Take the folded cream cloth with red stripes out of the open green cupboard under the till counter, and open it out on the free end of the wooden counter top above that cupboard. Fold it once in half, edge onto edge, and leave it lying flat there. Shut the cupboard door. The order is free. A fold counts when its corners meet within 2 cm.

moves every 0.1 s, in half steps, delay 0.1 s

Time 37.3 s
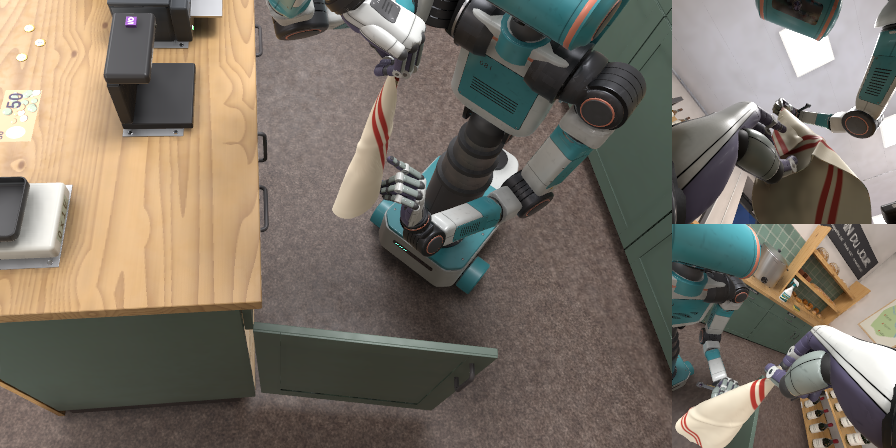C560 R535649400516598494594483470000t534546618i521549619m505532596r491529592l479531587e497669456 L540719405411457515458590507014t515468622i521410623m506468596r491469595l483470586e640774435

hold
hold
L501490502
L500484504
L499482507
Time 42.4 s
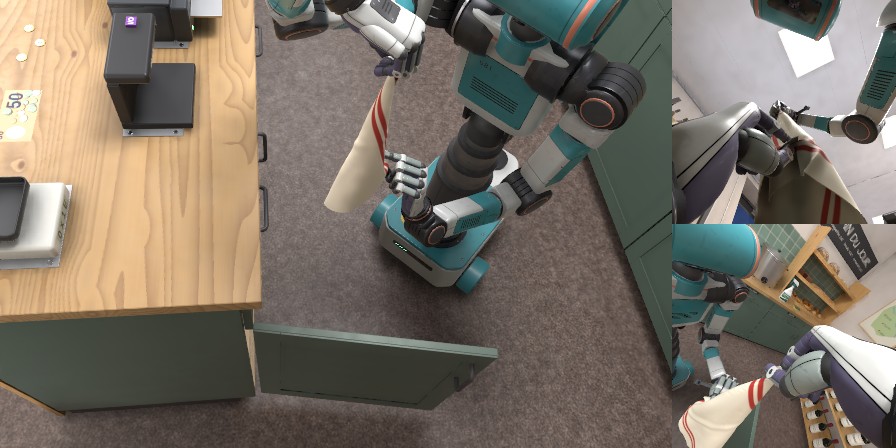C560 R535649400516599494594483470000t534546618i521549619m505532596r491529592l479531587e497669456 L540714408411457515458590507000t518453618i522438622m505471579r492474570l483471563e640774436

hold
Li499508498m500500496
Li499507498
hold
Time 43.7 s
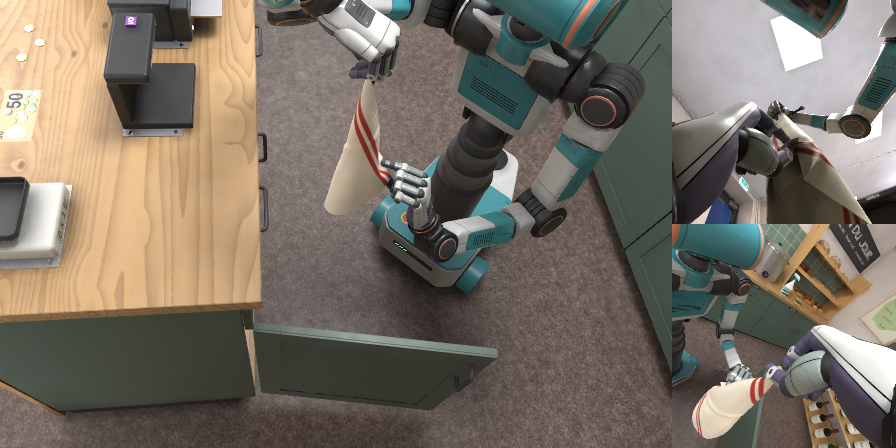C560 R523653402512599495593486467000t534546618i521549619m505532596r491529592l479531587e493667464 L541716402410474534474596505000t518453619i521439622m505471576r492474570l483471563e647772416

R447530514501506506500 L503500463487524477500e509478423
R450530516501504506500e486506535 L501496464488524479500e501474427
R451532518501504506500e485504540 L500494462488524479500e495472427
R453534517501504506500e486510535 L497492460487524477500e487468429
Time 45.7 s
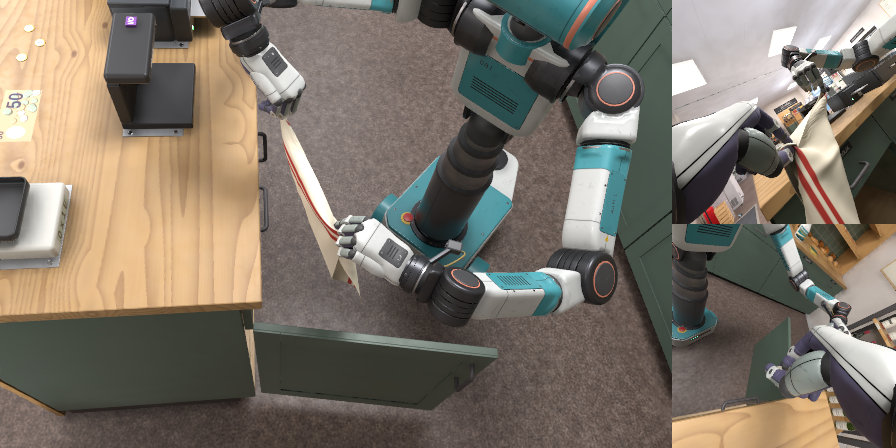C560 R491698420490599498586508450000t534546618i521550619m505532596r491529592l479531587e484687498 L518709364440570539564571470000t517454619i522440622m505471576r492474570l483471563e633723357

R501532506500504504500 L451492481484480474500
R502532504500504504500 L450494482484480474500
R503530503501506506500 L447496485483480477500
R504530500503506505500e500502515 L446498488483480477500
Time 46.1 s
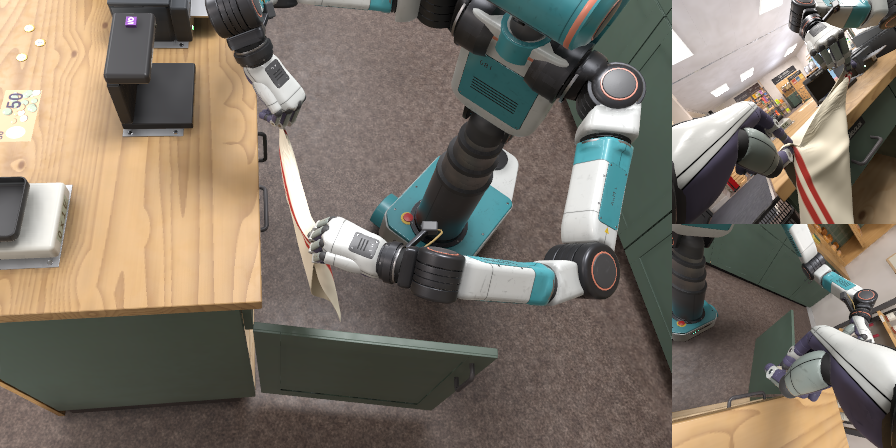C560 R491705420486599499584512447000t535546618i521550619m505532596r491529592l479531587e484690502 L507709359451584522580554473000t517454619i522440621m505471576r492474570l483471563e624710354

R504526500503504505500 L451498490485482476500
R502514499 L471498494489488485500
L492498497
hold
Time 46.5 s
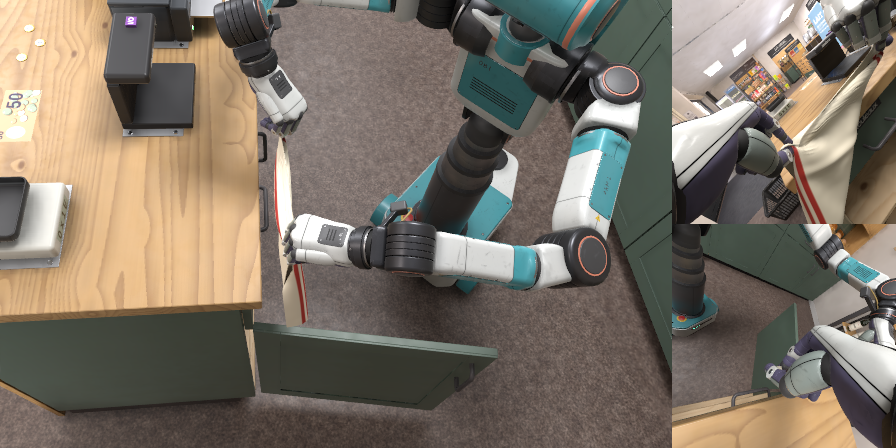C560 R491709420483599500583514445000t535546618i521550619m505532596r491529592l479531587e484690503 L500709357459591511588542477000t516454619i522441621m505471576r492474570l483471563e617702354

R501498502
hold
hold
hold
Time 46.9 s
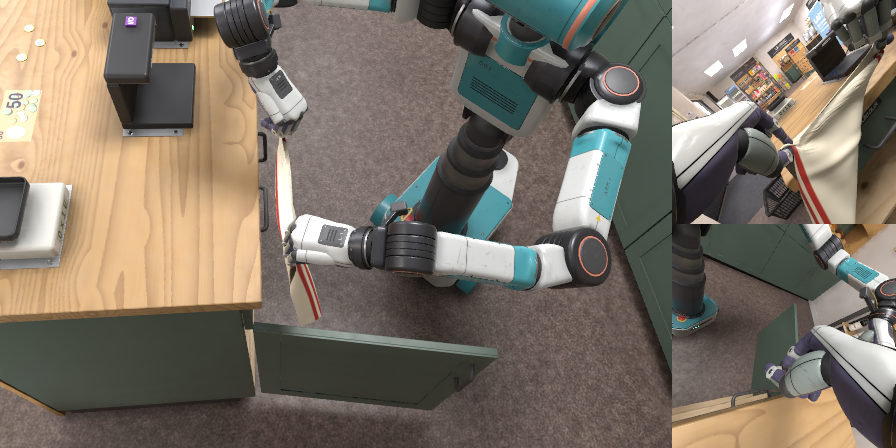C560 R491708420483599500583514446000t535546618i521550619m505532596r491529592l479531587e484690503 L500709357459591511588542477000t516454619i522441621m505471576r492474570l483471563e617702354

hold
hold
hold
hold
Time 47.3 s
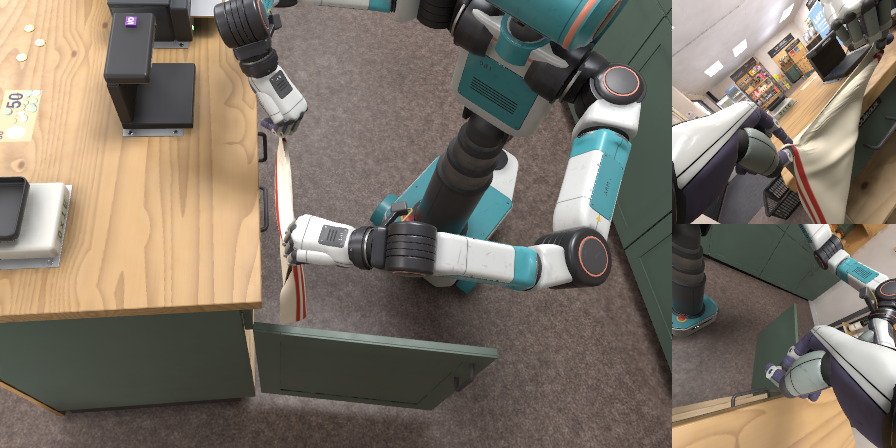C560 R491708420484599500583514446000t535546618i521550619m505532596r491529592l479531587e484690503 L500709357459590511588543477000t516454619i522441621m505471576r492474570l483471563e617702354

hold
hold
hold
hold
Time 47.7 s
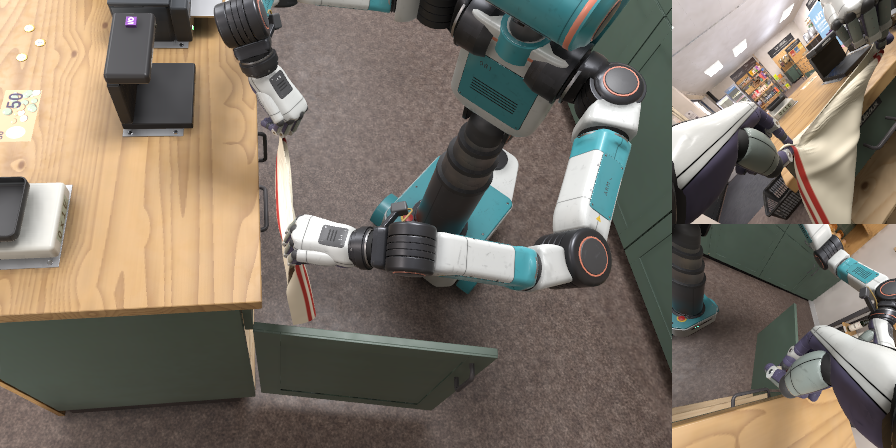C560 R491708420484599500583514446000t535546618i521550619m505532596r491529592l479531587e484690503 L500709357459590511588543477000t516454619i522441621m505471576r492474570l483471563e617702354

hold
hold
hold
hold
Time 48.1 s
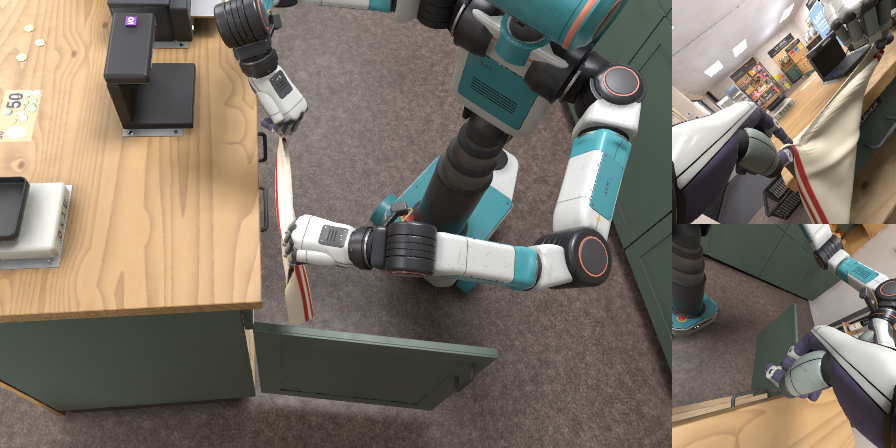C560 R491708420484599500583514446000t535546618i521550619m505532596r491529592l479531587e484690503 L500709357459590511588543477000t516454619i522441621m505471576r492474570l483471563e617702354

hold
Lt509496498
hold
hold
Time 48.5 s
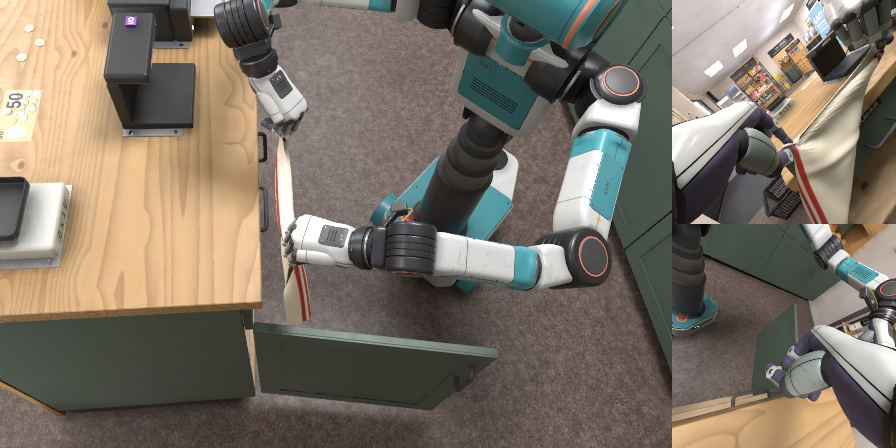C560 R491708420484599500583514446000t535546618i521549619m505532596r491529592l479531587e484690503 L500709357459590511588543477000t521456620i522441621m505471575r492474570l483471563e617702354

hold
Li499508497
hold
hold
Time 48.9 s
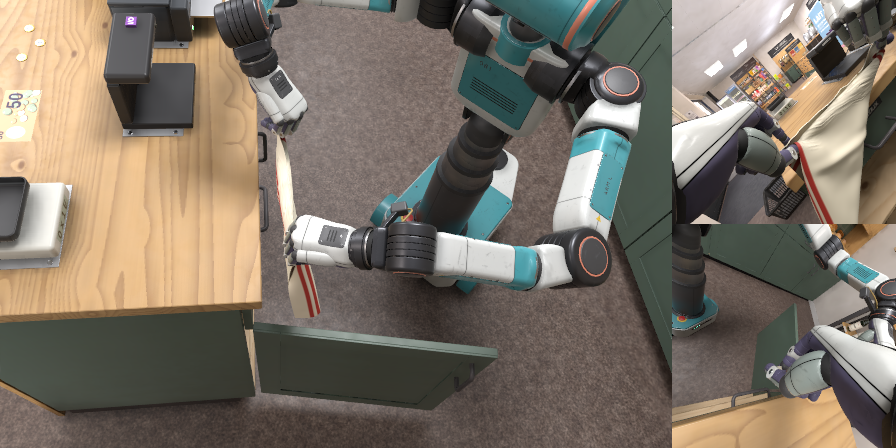C560 R491708420484599500583514446000t534546618i521549619m505532596r491529592l479531587e484690503 L500709357459591511588543477000t525456620i521442621m505471574r492474570l483471563e617702354

Li500507498
hold
hold
Li500508497
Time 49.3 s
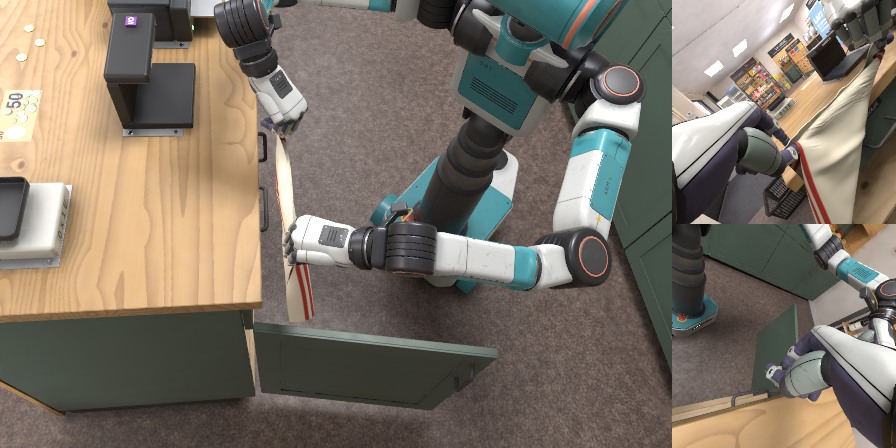C560 R491708420483599500583514446000t534546618i521549619m505532596r491529592l479531587e484690503 L500709357459591511588543477000t525457620i521443621m505471574r492474570l483471563e617702354

hold
L501498502i499508497
hold
hold
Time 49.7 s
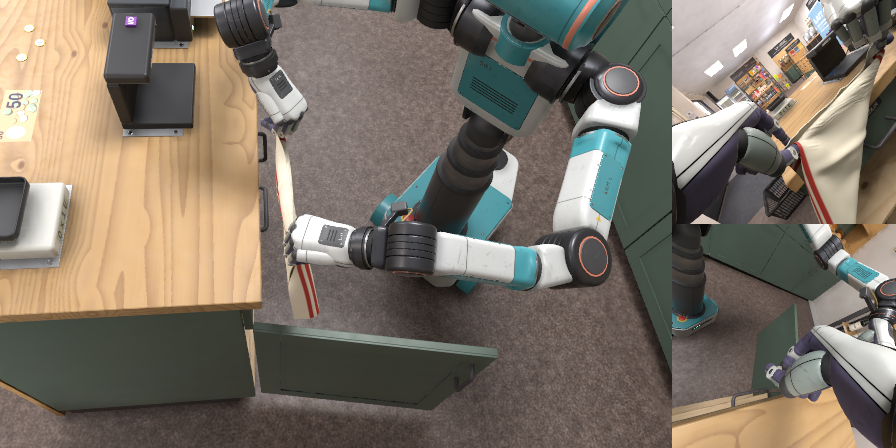C560 R491708420483599500583514446000t534546618i521549619m505532596r491529592l479531587e484690503 L500709357459591511588543477000t525457620i521443621m505471574r492474570l483471563e617702354

hold
hold
hold
L502498495t501496498i500502499
L503498488
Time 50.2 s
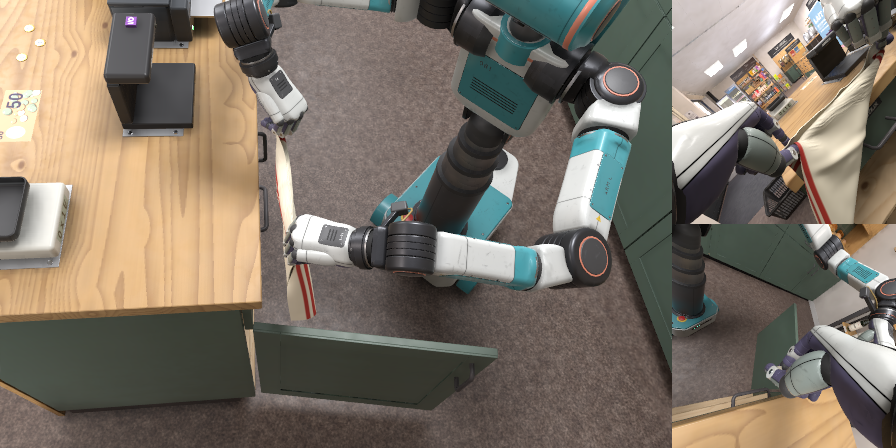C560 R491708420483599500583514446000t534546618i521549619m505532596r491529592l479531587e484690503 L501709357459591511588543477000t525457620i521443621m505471574r492474570l483471563e617702354

L502498486
L500498487i500501500e500492500
L501498488t501497499
L503498488
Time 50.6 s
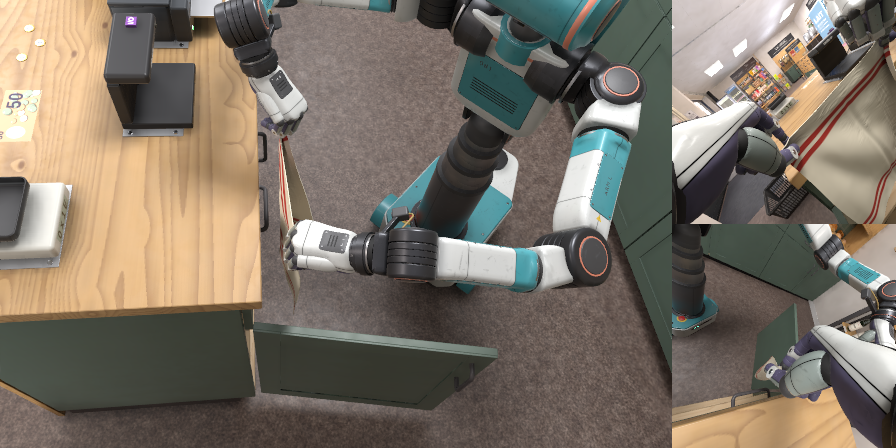C560 R491708420483599500583514446000t534546618i521549619m505532596r491529592l479531587e484690503 L501709354459591511588543477000t527455619i521442621m505471574r492474570l483471563e617701354

Lt501497499
Lt500497499
Lt500497499
Lt500497499
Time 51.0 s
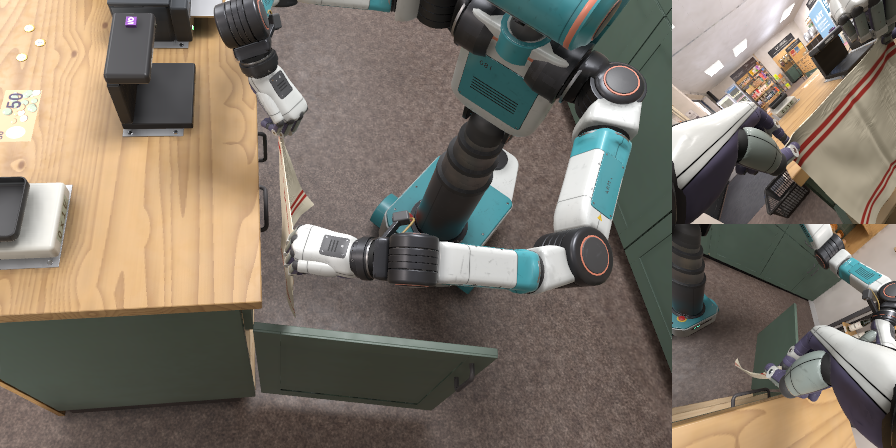C560 R491709420484599500583514446000t534546618i521549619m505532596r491529592l479531587e484690503 L501709353459591511588543477000t528454619i521441621m505471574r492474570l483471563e617701354

hold
hold
hold
hold
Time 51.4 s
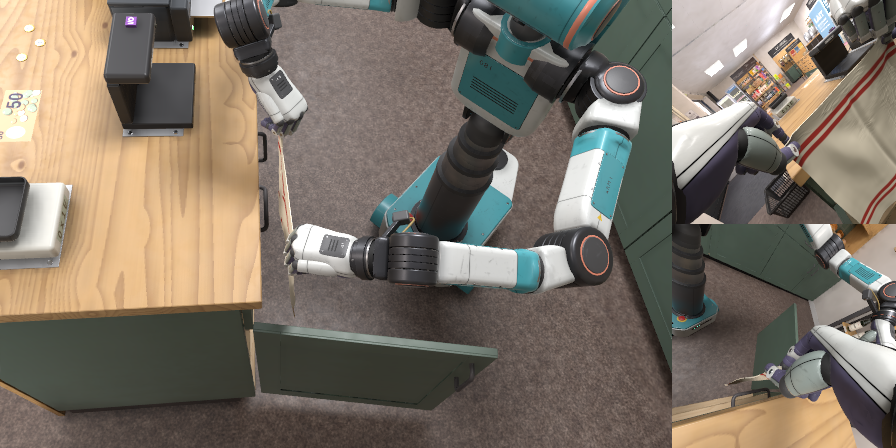C560 R491708420484599500583514446000t534546618i521549619m505532596r491529592l479531587e484690503 L501709353459591511588543477000t529454619i521441621m505471574r492474570l483471563e617701354

hold
hold
hold
hold
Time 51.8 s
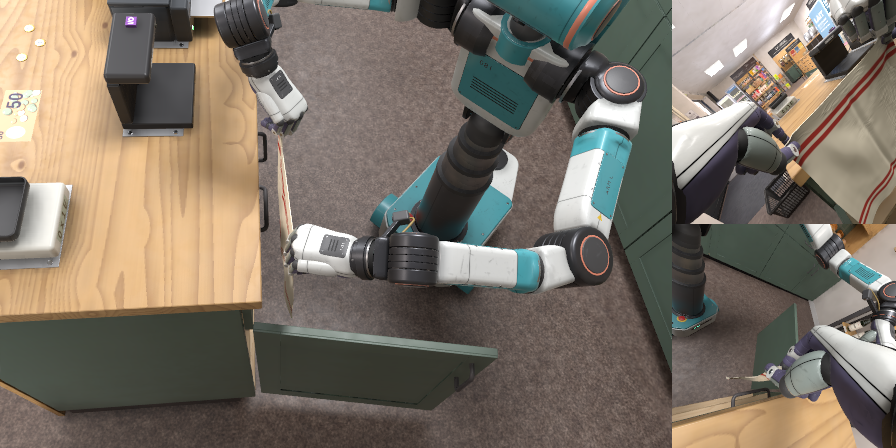C560 R491708420483599500583514446000t534546618i521549619m505532596r491529592l479531587e484690503 L501709353459591511588543477000t529454619i521441621m505471574r492474570l483471563e617701354

hold
hold
hold
hold
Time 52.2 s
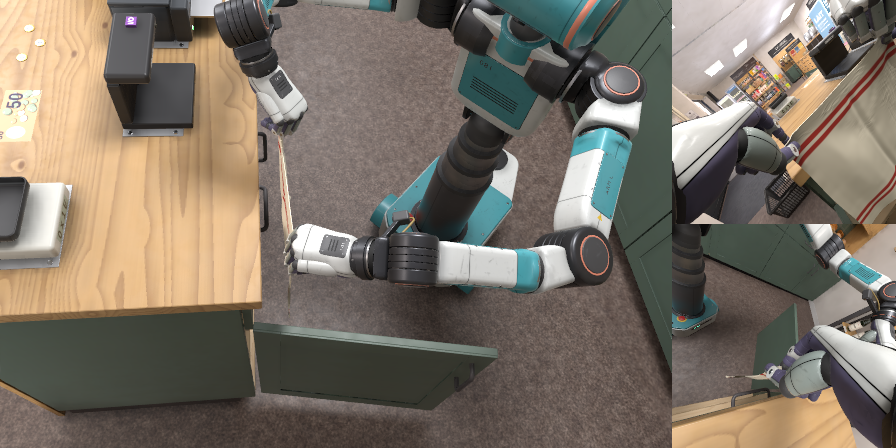C560 R491708420483599500583514446000t534546618i521549619m505532596r491529592l479531587e484690503 L501709353459591511588543477000t529454619i521441621m505471574r492474570l483471563e617701354

hold
hold
hold
hold
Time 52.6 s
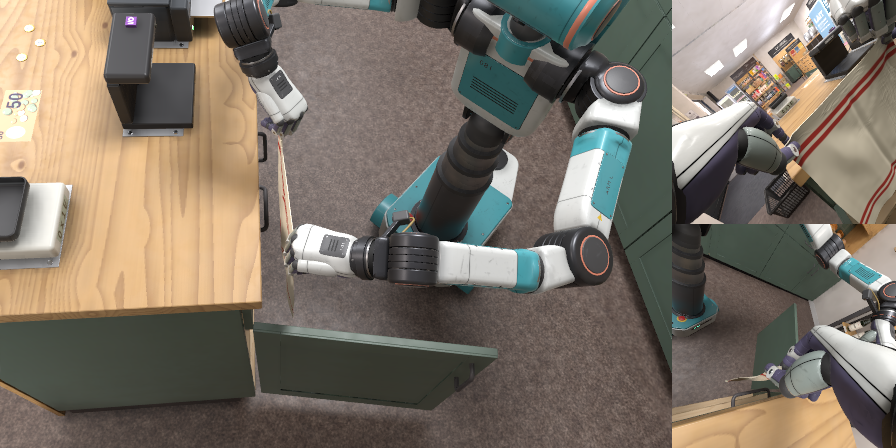C560 R491708420484599500583514446000t534546618i521549619m505532596r491529592l479531587e484690503 L501709353459591511588543477000t529454619i521441621m505471574r492474570l483471563e617701354

hold
hold
hold
hold
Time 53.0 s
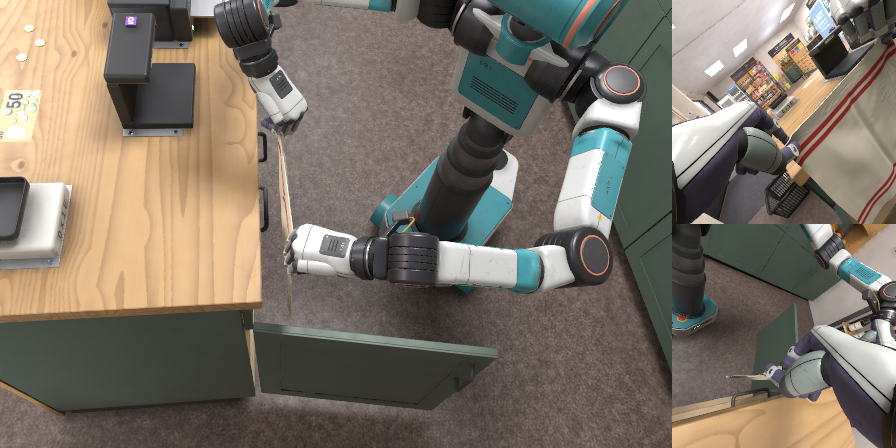C560 R491708420484599500583514446000t534546618i521549619m505532596r491529592l479531587e484690503 L501709353459591511588543477000t529454619i521441621m505471574r492474570l483471563e617701354

hold
hold
hold
hold
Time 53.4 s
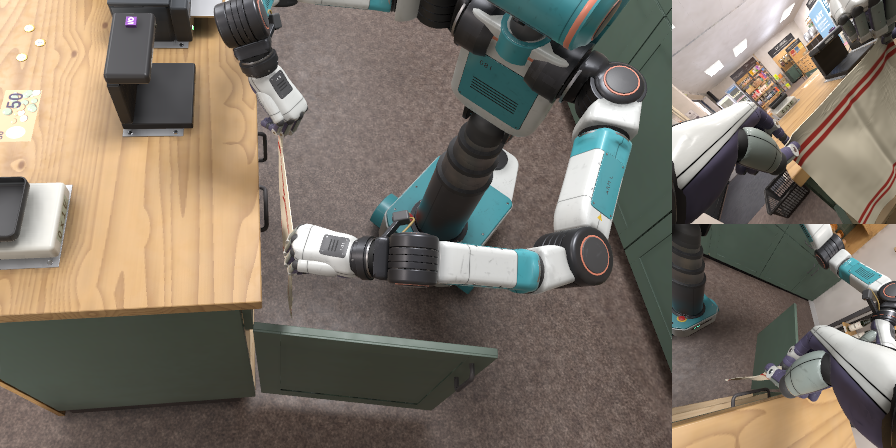C560 R491708420484599500583514446000t534546618i521549619m505532596r491529592l479531587e484690503 L501709353459591511588543477000t529454619i521441621m505471574r492474570l483471563e617701354

hold
hold
R480512500495506503500 L482512499501488502500t497496498i500508497
R460524499491512504500 L463524502502476504500
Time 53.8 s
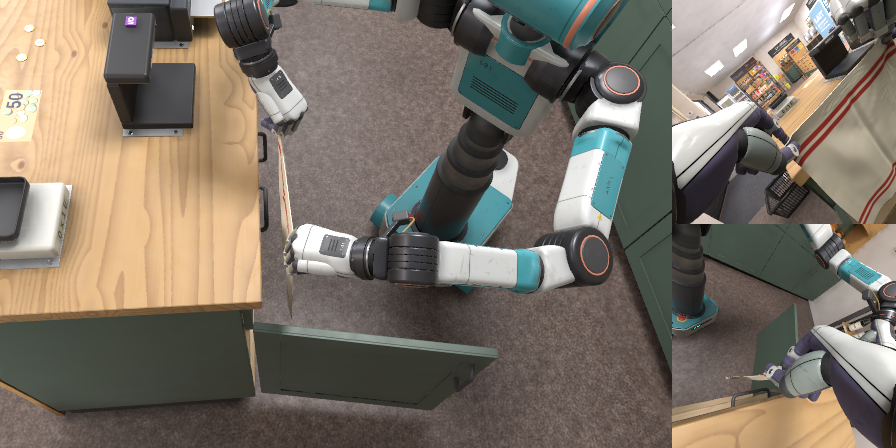C560 R490709420483598499582514444000t534546618i521549619m505532596r491529592l479531587e484691504 L500710352458590509588543480000t528454619i522441621m505471574r492474570l483471563e616702355

R452530500491512504500 L456530505500472504500
R454530501491512504500 L456528505500472504500i499507498
R455528499492512506500 L457526502500472504500
R452526496492512506500 L456526501500474504500
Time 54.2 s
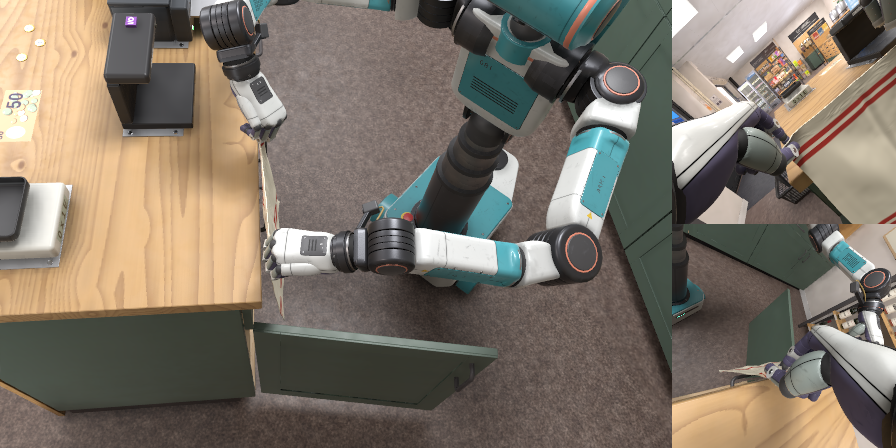C560 R480716420480598495576512437000t534546618i521549619m505532596r491529592l479531587e485693508 L490716353455589502589545497000t528454619i521442621m505471574r492474570l483471563e613703356

R450522497490514507500 L455522499500476504500i500508498
R450518497489514510500 L452520500500478504500i500508497
R449514499490514511500 L450516501498480505500i499509497
R447510500492512510500 L449514499498482505500
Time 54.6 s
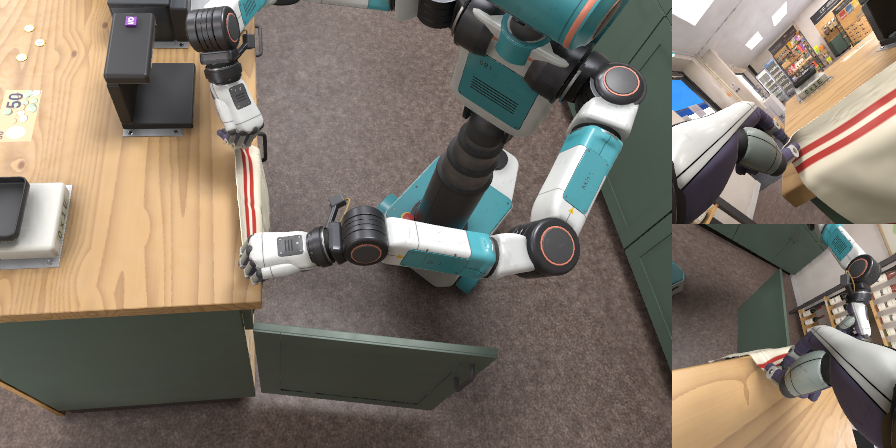C560 R467721419472596490568512427000t534546618i521549619m505532596r491529592l479531587e486695511 L478721353452587493586549514000t528455619i521443621m505471574r492474570l483471563e603706362

R446508498492514510500 L448510498498484505500
R446510498490514511500 L448510498499484507500i500509497
R446510498489514510500 L448510498499482507500
R448508498491512509500 L448510498498484505500
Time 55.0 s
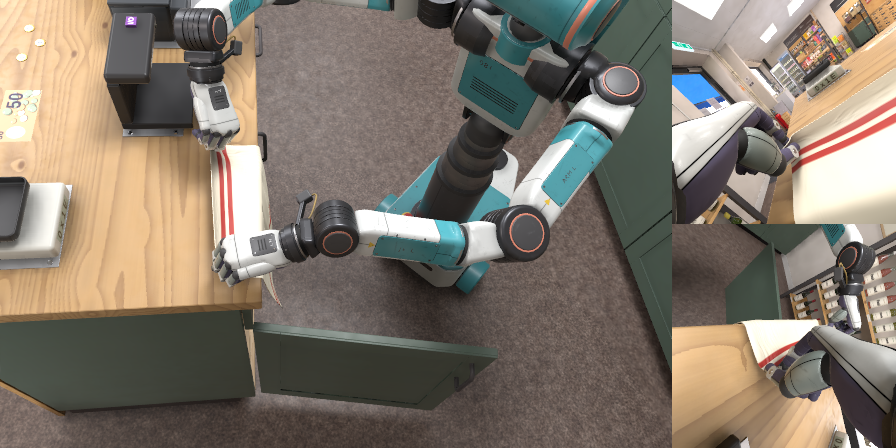C560 R457723418465593487560511421000t534546618i521549619m505532596r491529592l479531587e486696513 L468723352450585487582552523000t528455619i521444621m505471574r492474570l482471563e595707367

R446508497493510510500 L448510498497486503500e446484545
R447508496495508509500 L448510498498488501500e444470550
R447510496495510509500 L447508496498488501500e436464563
R451508499494510507500 L452508496499488503500e435464574
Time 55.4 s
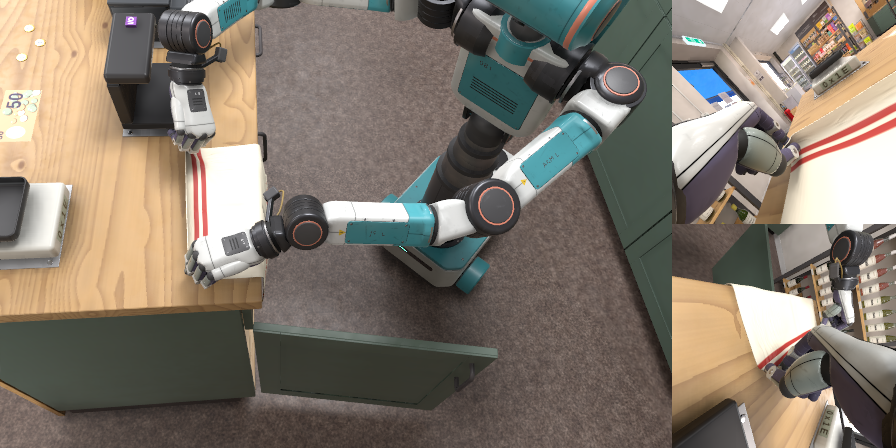C560 R443725417458589485552511415000t534546618i521549619m505532596r491529592l479531587e486697511 L455726351450584481578554531000t528455619i521444621m505471574r492474570l482471563e579702382

R470504501 L472502497
hold
hold
L504498498
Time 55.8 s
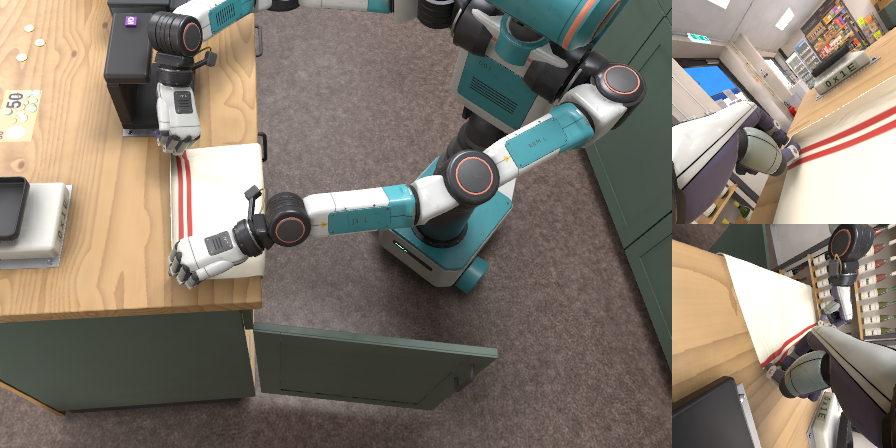C560 R439726416456589485550510414000t534546618i521549619m505532596r491529592l479531587e486697510 L452727351450584479577554534000t528455619i521444621m505471574r492474570l482471563e574699388

hold
R500500500
R498500501
hold
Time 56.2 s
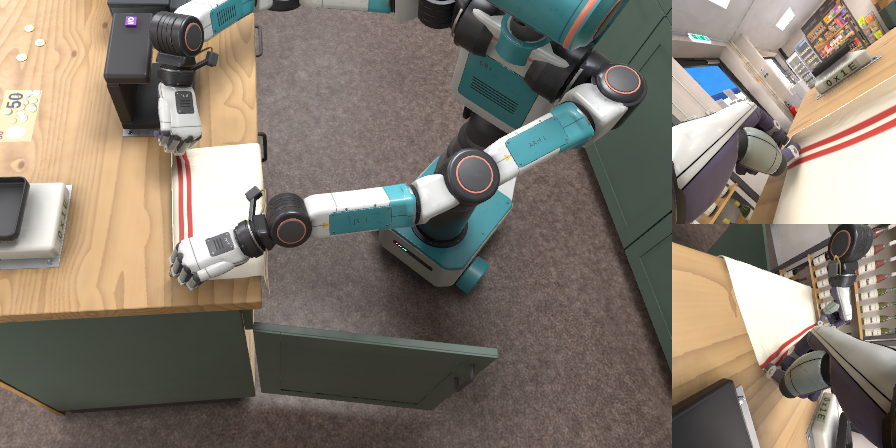C560 R439726417456589485550511414000t534546618i521550619m505532596r491529592l479531587e486697510 L451727351450584479577554533000t528455619i521444621m505471574r492474570l482471563e573698389

hold
hold
R504498500
hold
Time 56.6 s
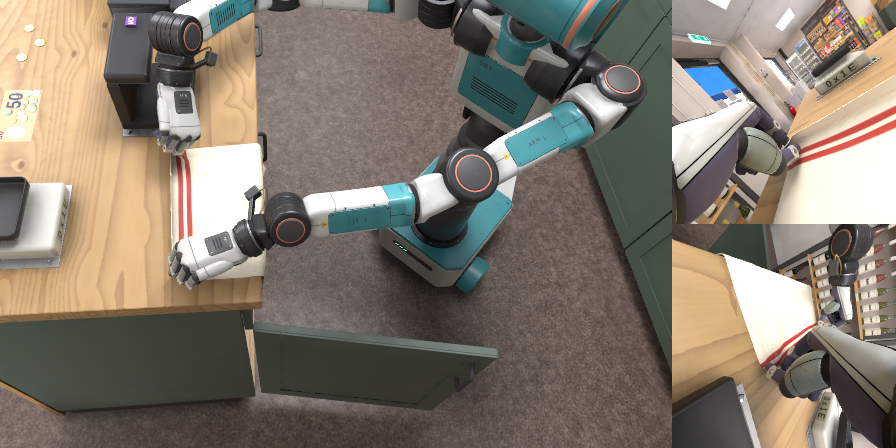C560 R439726417456589485550510414000t534546618i521550619m505532596r491529592l479531587e486697510 L451727351450584479577554533000t528455619i521444621m505471574r492474570l482471563e574699389

hold
hold
hold
hold
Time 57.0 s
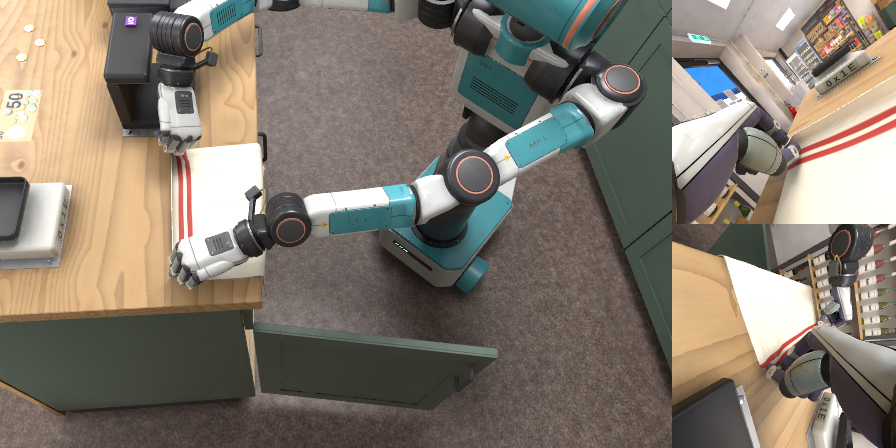C560 R439726417456589485550510414000t534546618i521550619m505532596r491529592l479531587e486697510 L451727351450584479577554533000t528455619i521444621m505471574r492474570l482471563e574699388

hold
hold
hold
hold
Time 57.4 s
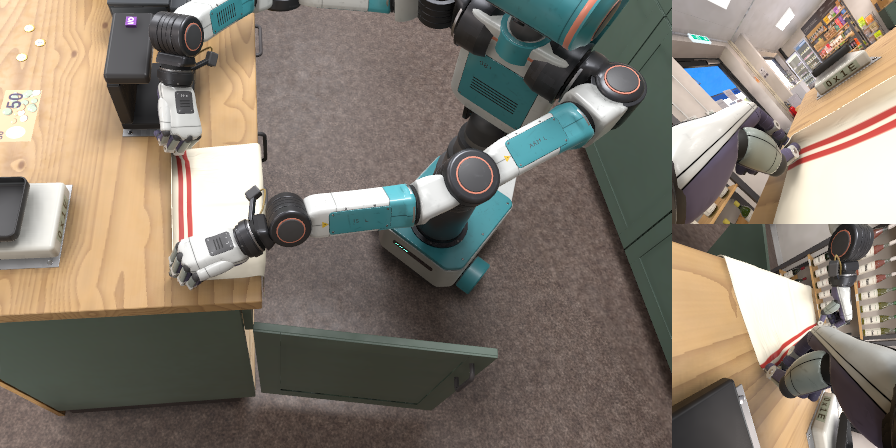C560 R439726417456589485550510414000t534546618i521550619m505532596r491529592l479531587e486697510 L451727351450584479577554533000t528455619i521444621m505471574r492474570l482471563e574699388

hold
hold
hold
Rt485487504i500505502m500504506
Ri500504501m500506507
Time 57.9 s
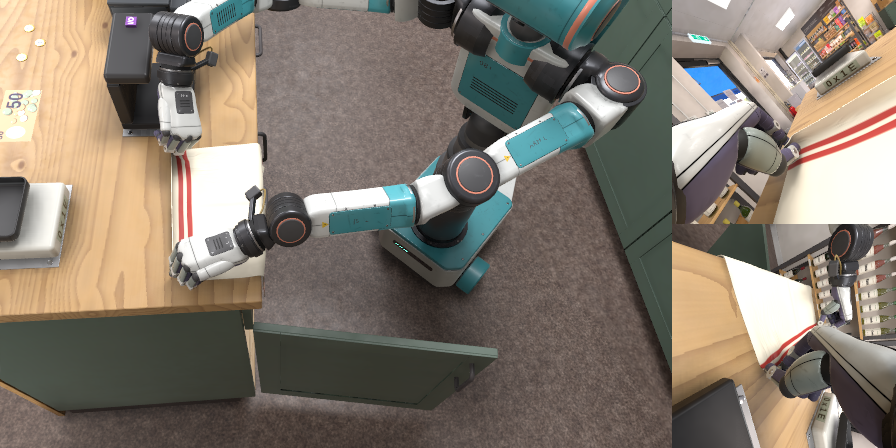C560 R439726417456589485550510414000t533545619i521550619m505533597r491529592l479531587e486697510 L451727351450584479577554533000t528455619i521444621m505471574r492474570l482471563e574699388

Rt485486503i500509503m500506507
R500498500t490492501i500509502m500506506
Ri500509502m500507506
Ri500509501m500507506
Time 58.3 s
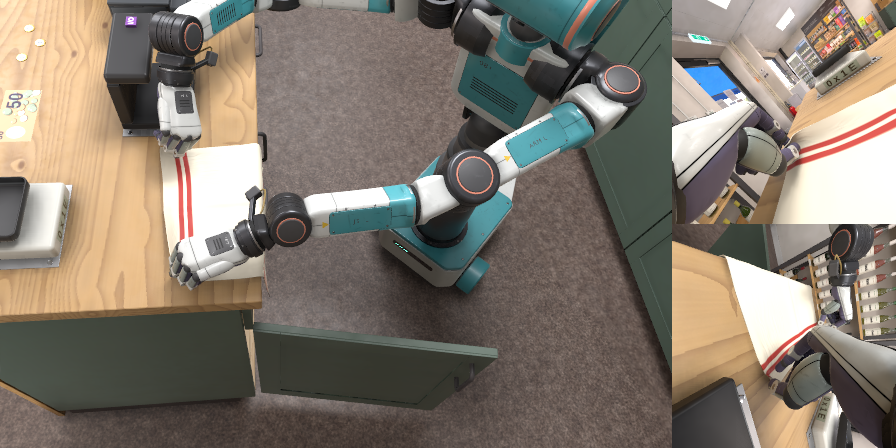C560 R439726417456589485550511414005t516531622i521561622m505541606r491529592l479531587e486697510 L452727351450584479577554533000t528455619i521444621m505471574r492474570l482471563e574699388

Ri500507501m499507506
Rt499500500i500507501m499507505
Ri500506501m500508505
Ri500506500m500508505
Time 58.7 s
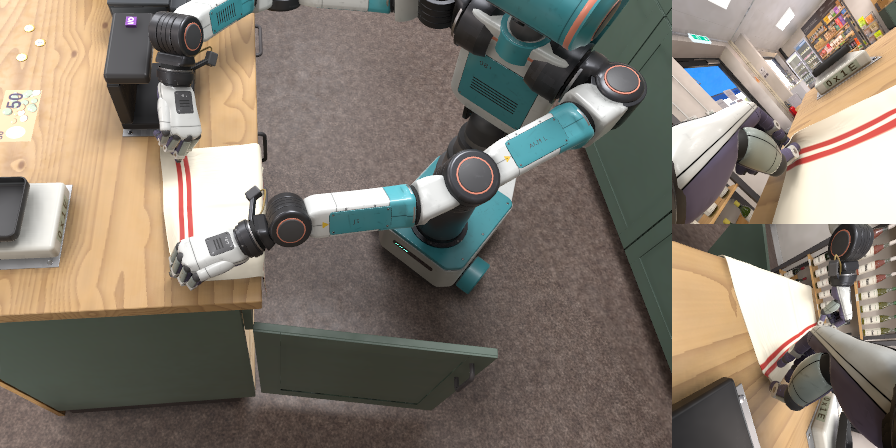C560 R439726417456589485550511414013t515530622i521569623m505549612r491529592l479531587e486697510 L452727351450584479577554533000t528455619i521444621m505471574r492474570l482471563e574699388

Ri500506500m500508505
Ri500506500m500508504
Ri500506500m500509504
R500500500i500506500m500509504 L500498500
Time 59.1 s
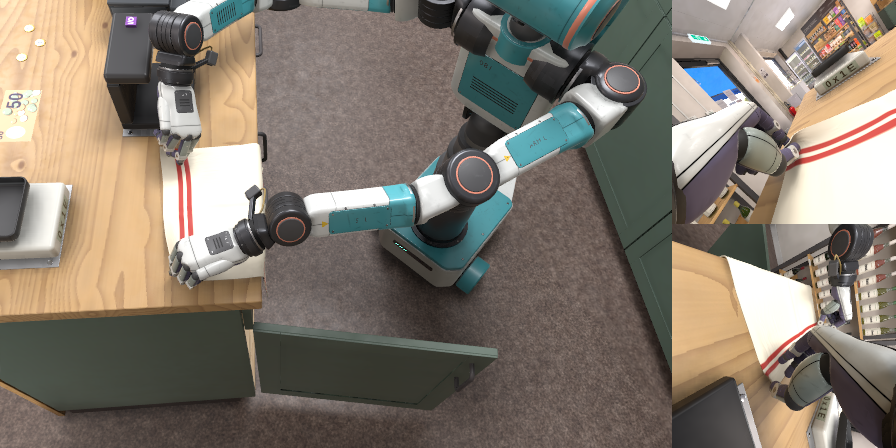C560 R439725417456589485550510414023t515530622i521577624m505560618r491529592l479531587e486697510 L451727351450584479577554533000t528455619i521444621m505471574r492474570l482471563e574699389

R501500497i500506500m500509503 L501500497
Ri500506500m500509503
R502492499i500506499m500509502
R503474501i500506499m500509502
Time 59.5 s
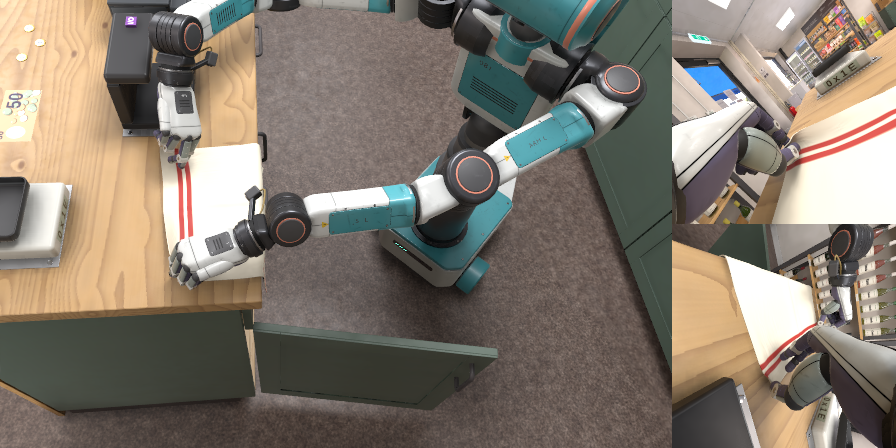C560 R439726417456589485550511414031t515530622i521583623m505570622r491529592l479531587e486698510 L451727351450584479577554534000t528455619i521444621m505471574r492474570l482471563e574699389

R501456502i500506499m500509501
R501448502m500508501e497476495 L503498501
R499452503m500508500 L501498502
R499470503m500507500
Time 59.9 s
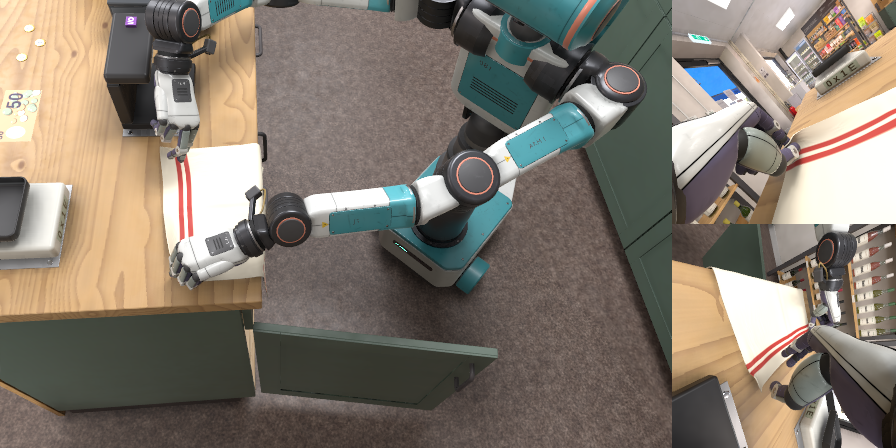C560 R439715417456589485550511414041t515530622i521590623m505582624r491529592l479531587e485693508 L452727350450584479577554533000t528455619i521444621m505471574r492474570l482471563e574699388

Rm500507500
Rm500506499
hold
hold
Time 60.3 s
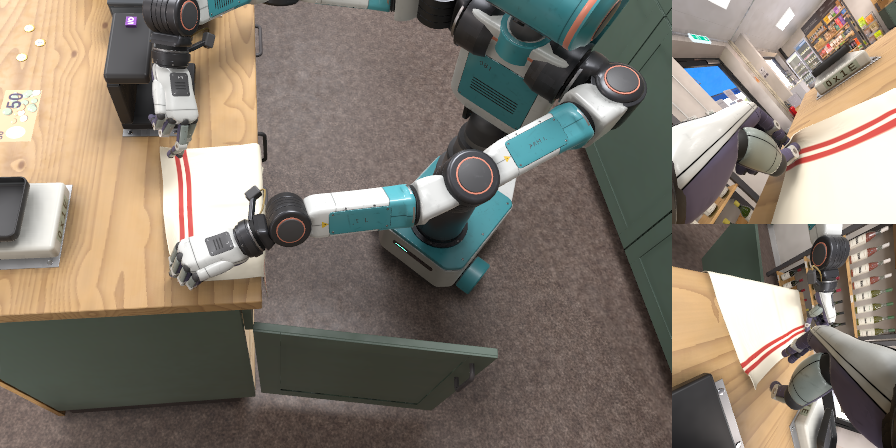C560 R439714417456589485550510414045t515530622i521590623m504590623r491529592l479531587e485693508 L451727351450584479577554533000t528455619i521444621m505471574r492474570l482471563e574699388

R502500499500502500500
R507502490498514496500
R512502483498528490500
R514502478496534486500
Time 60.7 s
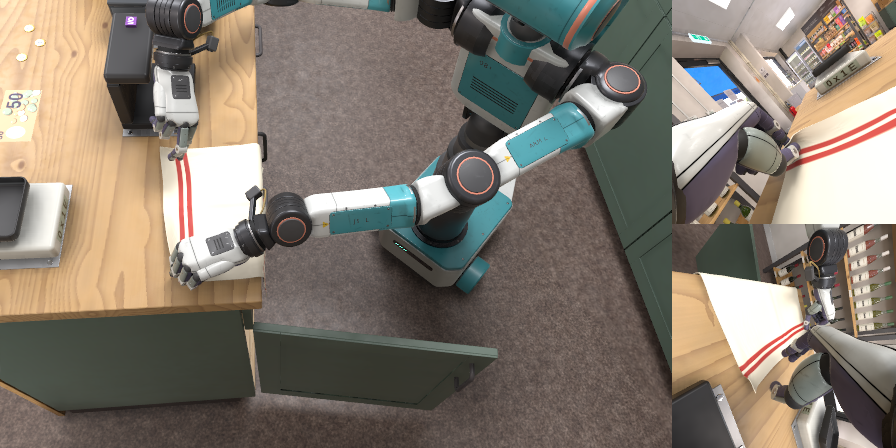C560 R440715415458590489541508409045t515530622i521590623m504590622r491529592l479531587e485693507 L452727351450584479577555534000t528455619i521444621m505471574r492474570l482471563e574699388

R511504477496536486500
R510504480497536488500
R514502478497534488500 L502498499
R513504476496534486500
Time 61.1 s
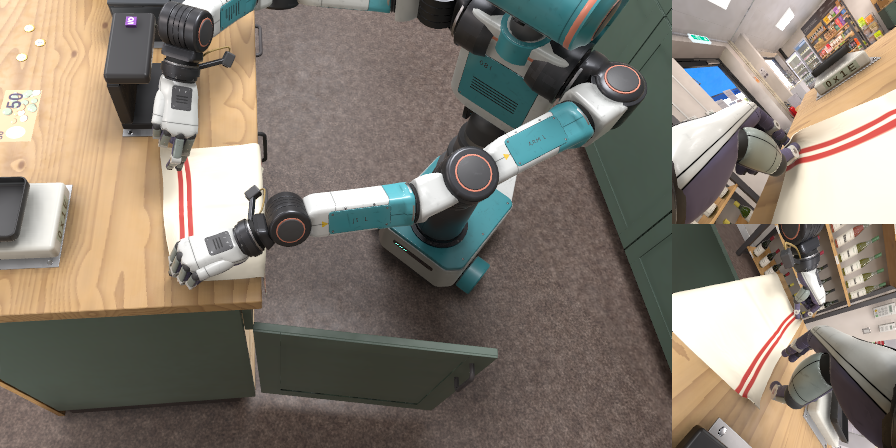C560 R443716410465594497516503401045t515530622i521590623m504590622r491529592l479531587e485694505 L451727351450584479577554533000t528455619i521444621m505471574r492474570l482471563e573698389

R512504479496534486500
R512504479497534488500
R513502476497534488500
R513502476496534486500
